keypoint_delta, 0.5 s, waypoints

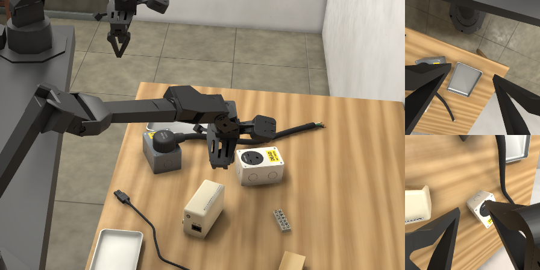R 87 918 1187, 16 88 45, 7 -46 88, 40. L -166 802 1444, -1 100 3, -3 -3 100, 66. Camera 1035, 2 59 81, 100 -4 0

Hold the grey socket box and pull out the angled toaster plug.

R554544486530491516539474515 L500500500
